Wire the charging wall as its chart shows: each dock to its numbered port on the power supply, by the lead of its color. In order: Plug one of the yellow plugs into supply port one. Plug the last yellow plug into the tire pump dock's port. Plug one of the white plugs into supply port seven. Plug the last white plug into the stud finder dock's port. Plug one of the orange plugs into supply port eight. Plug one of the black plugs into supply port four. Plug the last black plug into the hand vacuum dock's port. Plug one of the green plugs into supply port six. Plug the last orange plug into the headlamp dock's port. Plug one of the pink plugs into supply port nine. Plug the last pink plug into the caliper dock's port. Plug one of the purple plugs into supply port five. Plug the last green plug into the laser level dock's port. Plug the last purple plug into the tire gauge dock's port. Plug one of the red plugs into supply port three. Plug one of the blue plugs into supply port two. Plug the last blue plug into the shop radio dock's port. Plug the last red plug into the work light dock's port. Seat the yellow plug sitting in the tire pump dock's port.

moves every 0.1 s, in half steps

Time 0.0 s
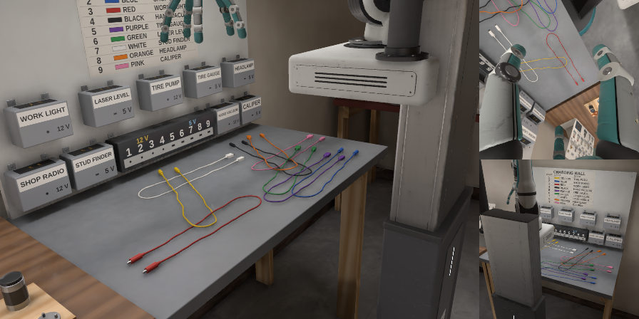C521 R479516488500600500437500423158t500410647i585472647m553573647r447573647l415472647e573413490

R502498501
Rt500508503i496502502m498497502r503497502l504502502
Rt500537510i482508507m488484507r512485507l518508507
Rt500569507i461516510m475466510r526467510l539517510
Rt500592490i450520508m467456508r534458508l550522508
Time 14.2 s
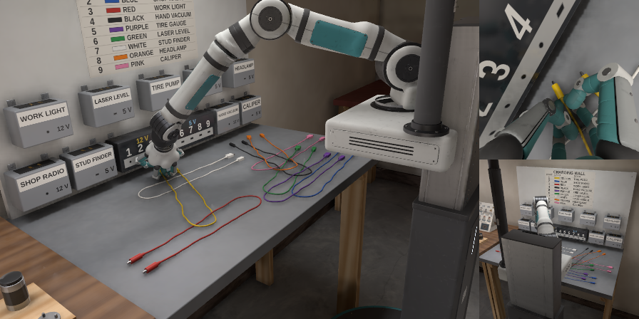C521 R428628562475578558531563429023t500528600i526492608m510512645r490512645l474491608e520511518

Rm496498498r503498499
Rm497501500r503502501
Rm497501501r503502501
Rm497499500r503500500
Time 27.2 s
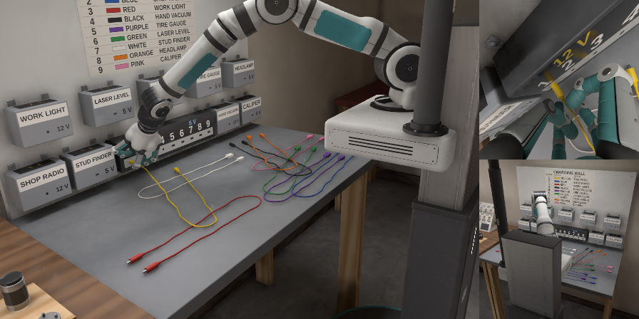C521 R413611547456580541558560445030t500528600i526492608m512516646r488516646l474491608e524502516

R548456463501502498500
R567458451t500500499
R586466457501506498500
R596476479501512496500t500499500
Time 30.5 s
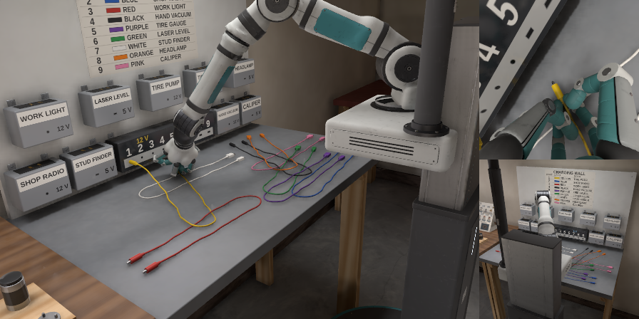C521 R441628565471578556536563431021t500528599i526492608m509510645r490509643l474491608e525501521

Rt500500501m496502500r505501499
Rr504503500
Rm495501500
hold
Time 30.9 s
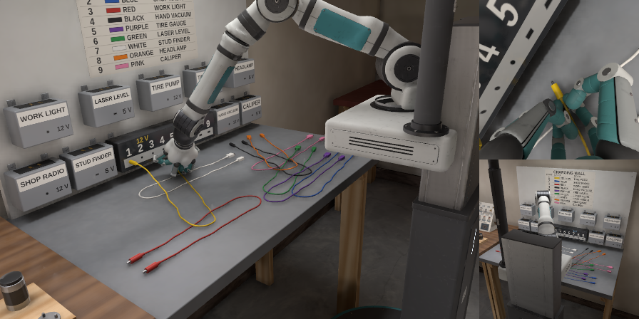C521 R441628565471578556536563431021t500528600i526492608m509510646r490509643l474491608e525501521

hold
hold
R502484501
R504466499
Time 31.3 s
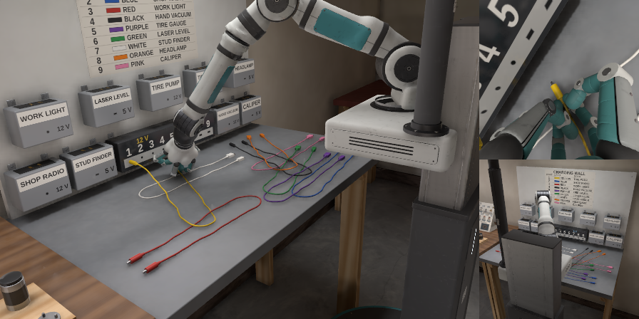C521 R441627565471578556536563431022t500528600i526492608m509511647r490510644l474491608e525500521

R504460499501500503500
R504464499
R502478501
R502490501
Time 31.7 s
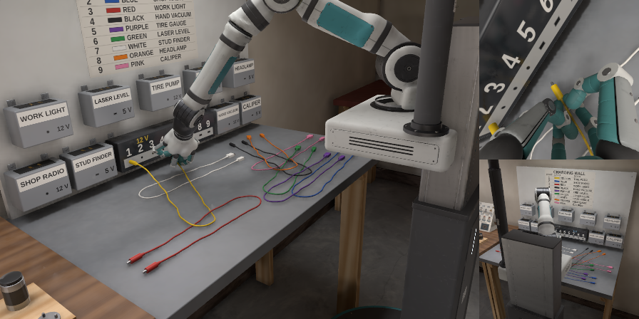C521 R441620565470577556535564432022t500528601i526492608m509511647r490511644l474491608e528496521

hold
hold
Rt500500499m492490493r508492495
Rr508492494
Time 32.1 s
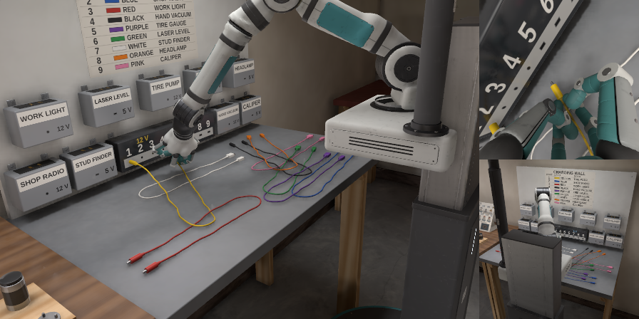C521 R441620565470577556535564432019t500528600i526492608m509509646r491508643l474491608e528495521

hold
Rm493497496r507499497
Rt500500501m493500498r507502498
Rm493501498
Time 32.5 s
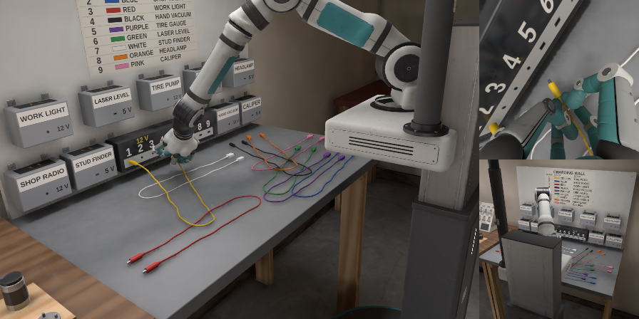C521 R441620565470577556535564432017t500528600i526492608m509506644r491505641l474491608e528495521

hold
hold
hold
Rt500500499m490492492r510493492
hold
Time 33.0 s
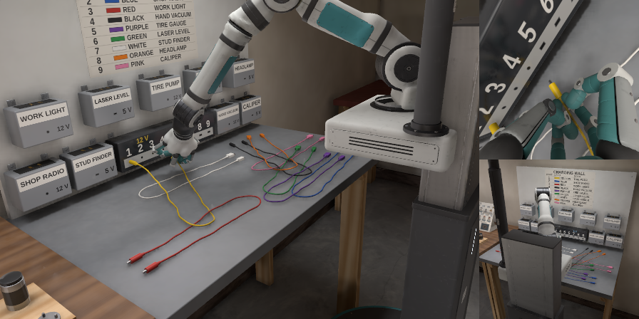C521 R441620565470577556535564432017t500528600i526492608m509506644r491506641l474491608e528495521

hold
Rm491497496r509498496
Rt500500501m491499497r509500497
hold
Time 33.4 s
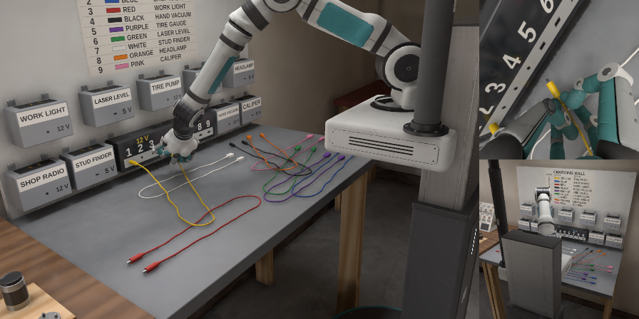C521 R441620565470577556535564432015t500528600i526492608m509502643r492502639l474491608e528495521

hold
hold
hold
R512478496499496497500
R523454493496492492500
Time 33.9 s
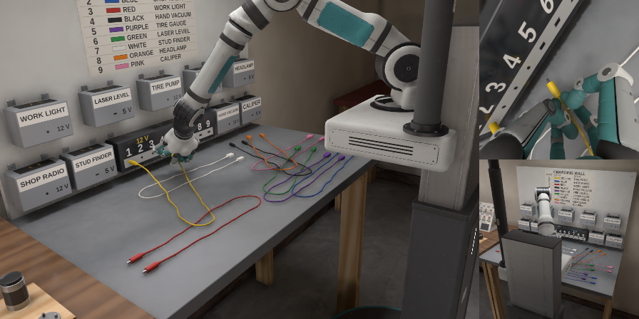C521 R442619565470577556537563432015t500528600i526492608m509503643r492502639l474491608e529494521

R533432490494488492500
R539420485492486491500
R543414485492486491500
R547412486494484492500
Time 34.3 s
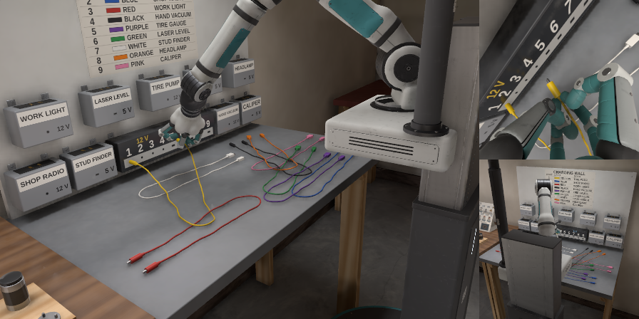C521 R450602562470582549547557433015t500528600i526492608m509503643r492502639l474491608e541479520

R548412489494484494500
R549414493493484496500
R552416501494484498500
R552418509494486500500
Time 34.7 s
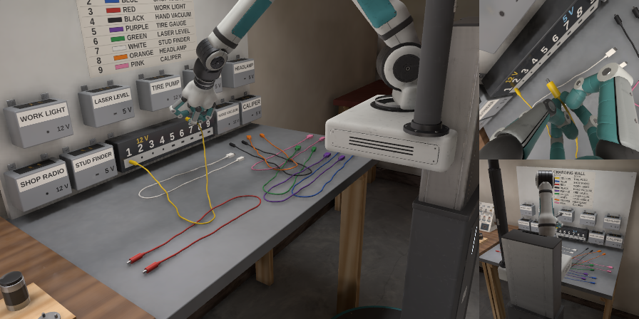C521 R460584560466585542557553438015t500528600i526492608m509503643r492502639l474491608e559466519

R530428525496488501500
R501444540497490501500
R471468549
R449488552
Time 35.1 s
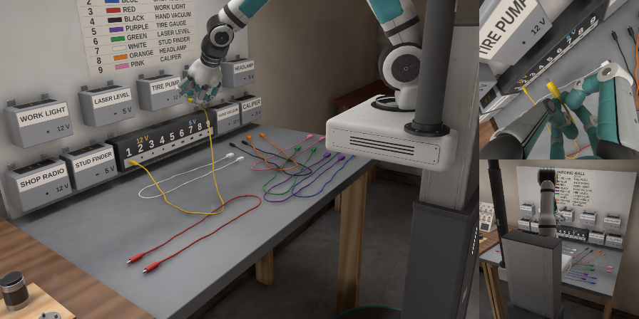C521 R461572567463585537561552441015t500528600i526492608m509503643r492502639l474491608e566462521

R446502549
R452506543
R463506534
R475506525
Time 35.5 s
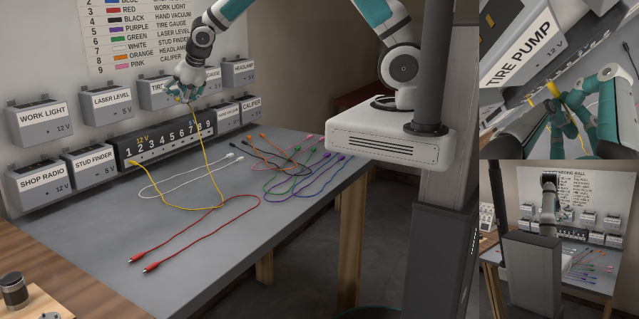C521 R449573577463585537561552440015t500528600i526492608m509503643r492502639l474491608e556468526

R487502513
R498498506
hold
hold
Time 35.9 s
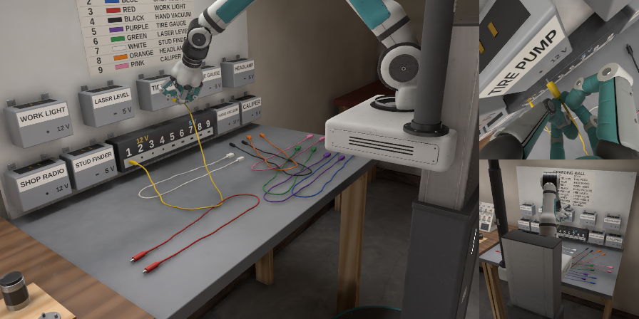C521 R447574579463585537561552441015t500528600i526492608m509503643r492502639l474491608e555470527

hold
R503498499499500502500
hold
hold
hold
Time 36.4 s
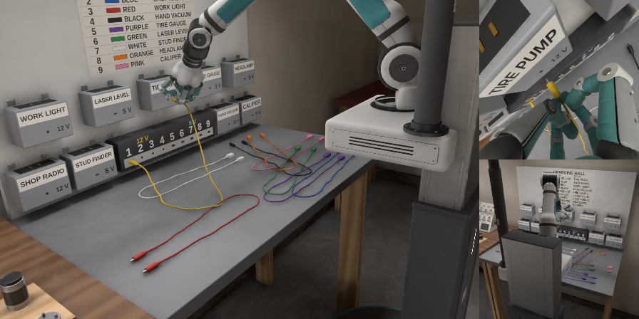C521 R447574579462585537561553440015t500528600i526492608m509503643r492502639l474491608e555470527

R497496508499500497500
R492494512
R490496511499500497500
R494496506
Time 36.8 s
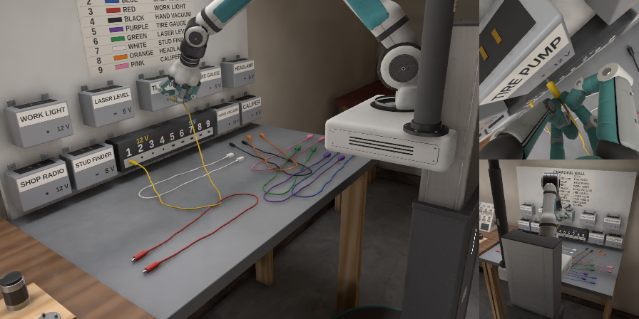C521 R446574580464586536562551440015t500528600i526492608m509503643r492502639l474491608e553471528

R496496505
R496496505
R496498505
R499498504
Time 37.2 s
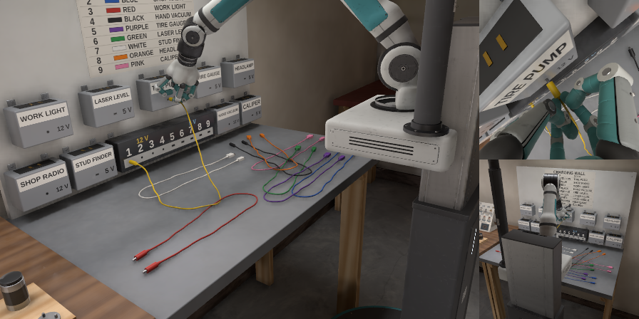C521 R444573582464586536562551440015t500528601i526492608m509503643r492502639l474491608e552472528

R499496504
R498496506
R496496505
R496496507
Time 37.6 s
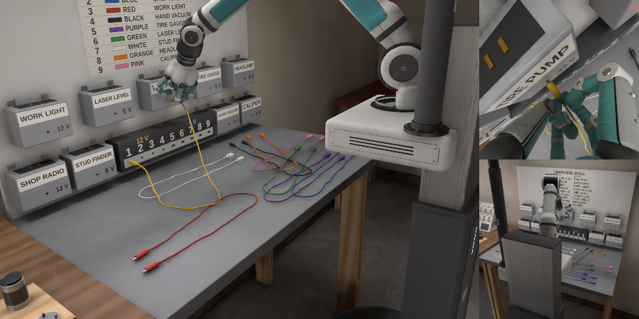C521 R443573582464586536562551440016t500528600i526492608m509504644r492504640l474491608e551473529

R496494507r509497495
Rm490496495
Rr508495494
hold
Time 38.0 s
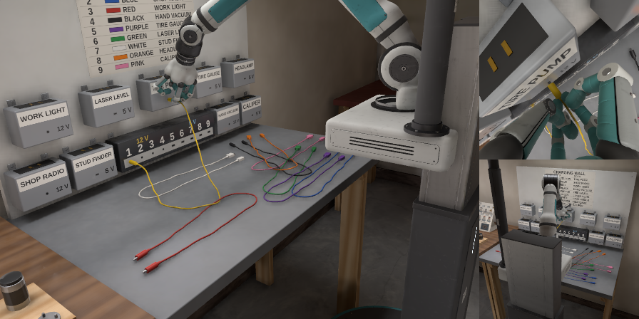C521 R443573582465586536562550440016t500528601i526492608m510505644r492505641l474491608e551473529

hold
hold
R496496505
R493494508
R493492508
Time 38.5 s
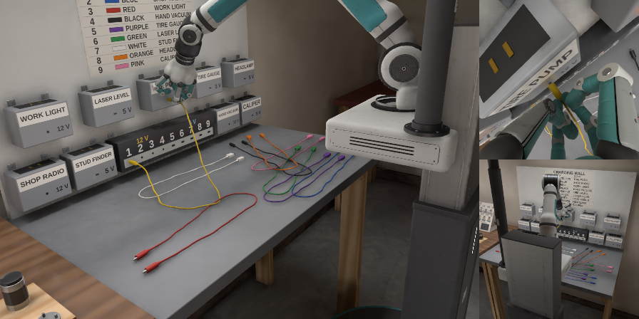C521 R442573583465587536562550440017t500528600i526492608m509506644r492507641l474491608e550473529

R491490508
R491494508
R491496508
R491498509
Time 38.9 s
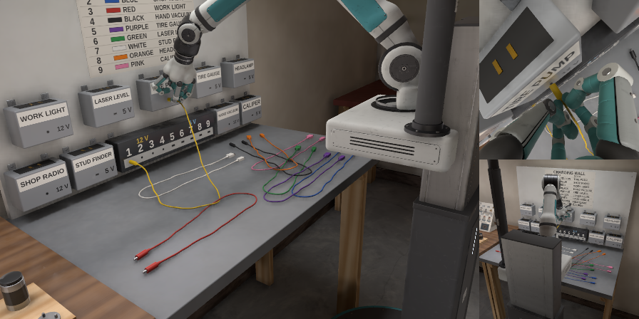C521 R442572583465587536562550440019t500528601i526492608m510508645r492508641l474491608e550474529

hold
R492498512t500500499
R494496511
R495492509
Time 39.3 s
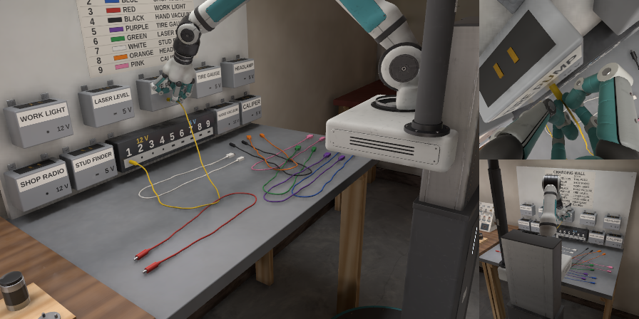C521 R441572584465587536562550440019t500528600i526492608m510508645r492508641l474491608e549474530

R495492509
R497494509
R497496509t500500501
R495498509
hold
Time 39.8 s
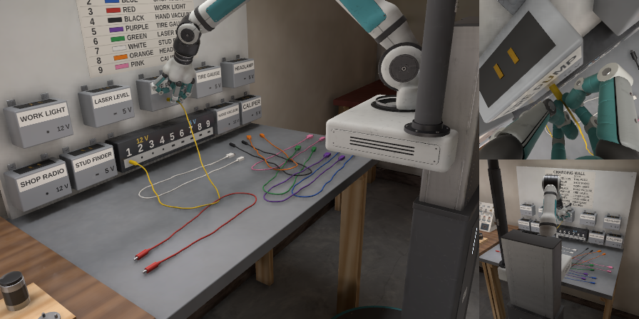C521 R441572584465587536562550440019t500528600i526492608m509509646r492509642l474491608e549474530

hold
R493496508
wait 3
Rm503505500r497505500
hold
Rm502506500r497505500
Rm503505500r496504500
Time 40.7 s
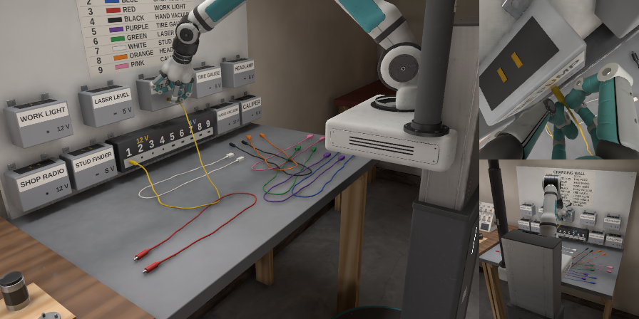C521 R440572585464586536562550440027t500528601i526492608m512514646r490514641l474491608e549475530

Rm503505500r495504499
Rt500500499m504505499r494503499
Rm502501500r495504500
Rm499499501r501500502
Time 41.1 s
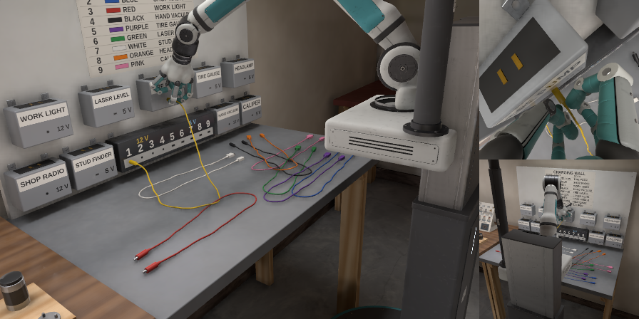C521 R440572585464586536562551440035t500528600i526492608m515519645r484518641l474491608e549475530

Rm497497501r505496501
Rm497498501r505496501
Rt500500501r505496501
hold
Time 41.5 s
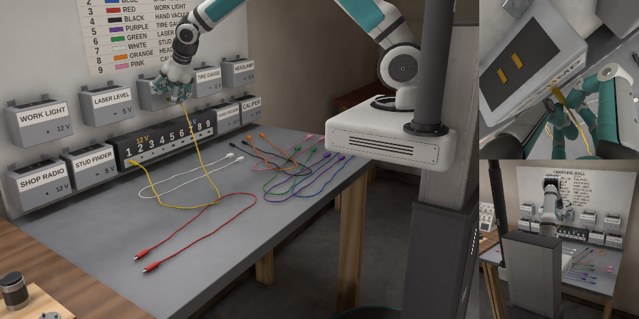C521 R440572585464586536562551440030t500528600i526492608m513517647r488515643l474491608e549475530

R504496499m499500500r503498501
R510484495r504497501
R519472487t500500499
R531464477r502499501
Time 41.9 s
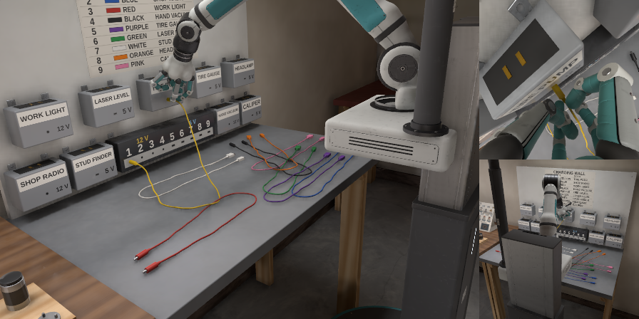C521 R441570584464586536562551440028t500528600i526492608m512517647r491513644l474491608e551472529

R542464468r498503502
R548468463r496504502
R548474463t500500501
R539480471
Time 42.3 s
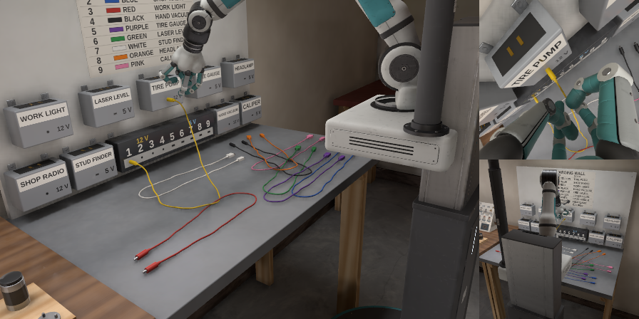C521 R451562576464586536562551440029t500528600i526492608m512517647r489516646l474491608e561465524

R528484480
R516492491
hold
Rt500500499
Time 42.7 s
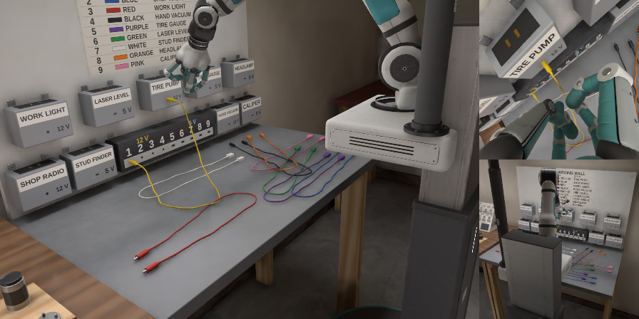C521 R454561573464586536562551440030t500528601i526492608m512517647r488516647l474491608e565463522

hold
R504496499t500497514m500499492r500500492
Rt500481540m502503470r498503470
Rt500473544m504505467r496505467
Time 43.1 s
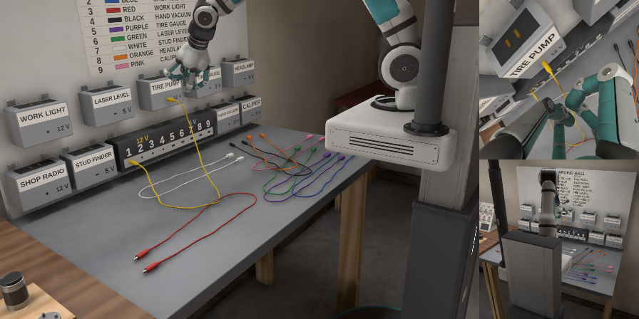C521 R454561573464586536562551440023t500522624i526492608m511515630r489515630l474491608e565463522

hold
Rt500486513
Rt500493504m502504497r498504497
Rm501502496r499502496
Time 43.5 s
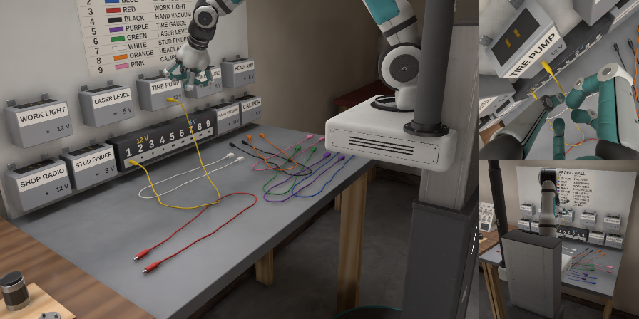C521 R454561573464586536562551440021t500503645i526492608m516521612r484521612l474491608e565463522

hold
Rm500500496
Ri495501502r500500498l505502502
Rm500500499r500500499
Ri495501502l505502502
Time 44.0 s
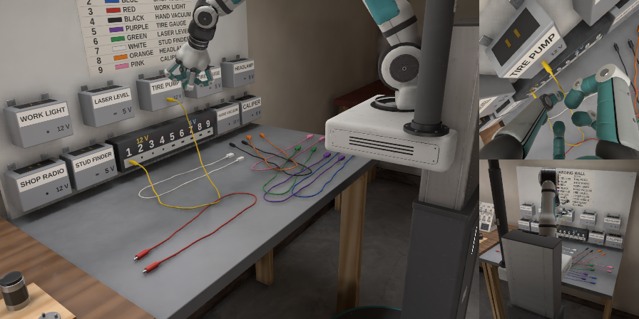C521 R454561573464586536562551440020t500500646i524492609m516522608r484522608l476492609e565463522

Ri495502502l505502502
Ri495502502l505502502
Ri495502501l505502501
Ri495502501l505502501
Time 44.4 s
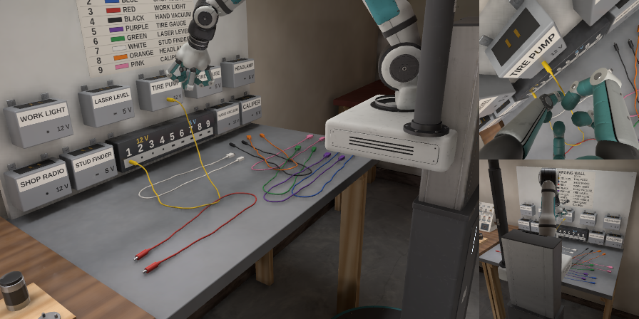C521 R454561573464586536562551440020t500500646i518494612m516522608r484522608l481494612e565463522

Ri496501502l504501502
Ri498501503l503500503
Ri499500504l501500503
Ri500500504l500500504
Ri501500504l499500504
Ri501499504l499500504
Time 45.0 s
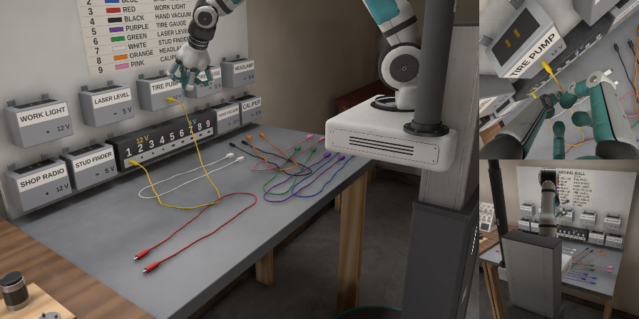C521 R454561573464586536562551440020t500500646i515495618m516522608r484522608l485495618e565463522

R506498500i501499504l499500504
R519500494496508499500i501499504l499500504
R534502488494516498500i502500504l499499504
R546506482492524497500i502500504l498499504
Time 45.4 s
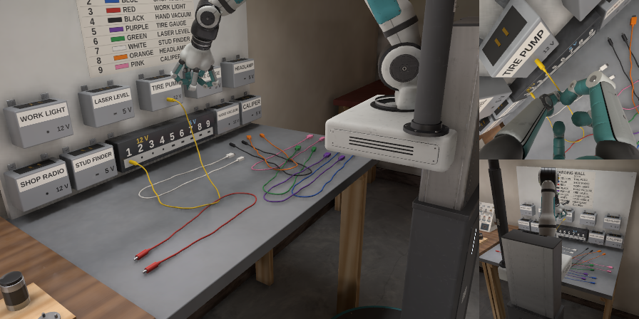C521 R459561571468588536557548434020t500500646i516495623m516522608r484522608l484495623e567462521

R556508479491530497500i502500504l498499504
R558510479491532497500i502499504l498500504
R556514483493534496500i502499504l498500504
R550518489494534494500i502499504l498500504
